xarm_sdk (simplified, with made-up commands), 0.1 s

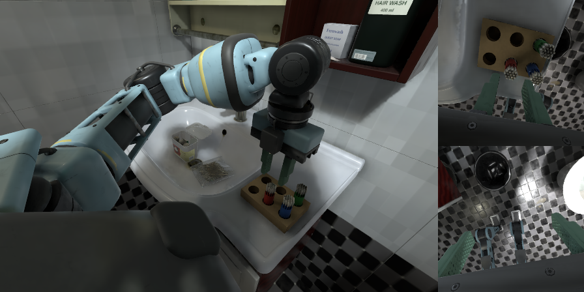R 408 -142 958, 0 0 -100, 0 -100 0, 110. L 436 264 935, -1 0 -100, 16 -99 0, 33. Base. Head 59 36. Camera 192 75 1213, 41 69 -59, 86 -51 0
right.set_servo_cartesian([408.2, -142.5, 958.0, -180.0, 0.0, -0.1])
right.set_gripper_position(850)
left.set_servo_cartesian([435.9, 264.4, 934.5, 179.8, 0.4, 9.0])
left.set_gripper_position(253)
base.move(0.0, 0.0, 0.0)
head.move(59.3, 36.2)

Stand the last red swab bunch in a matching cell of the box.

right.set_servo_cartesian([408.1, -142.4, 958.2, -180.0, 0.0, -0.1])
left.set_servo_cartesian([435.8, 264.4, 929.0, 179.8, 0.4, 9.0])
head.move(59.1, 36.2)
